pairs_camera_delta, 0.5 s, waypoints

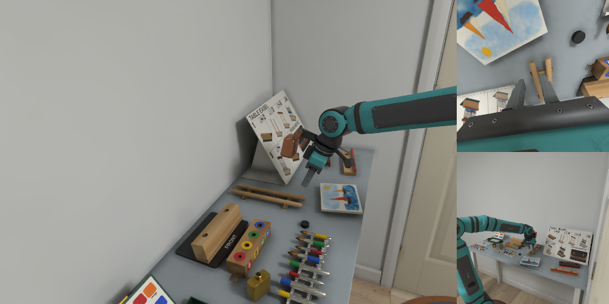R 257 92 941, -24 79 56, -47 41 -78, 32. Camera 588, -8 -91 -42

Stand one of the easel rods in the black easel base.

position x=-8 y=+27 z=+15 rotation rx=+0.1 ry=-0.3 rz=+0.4
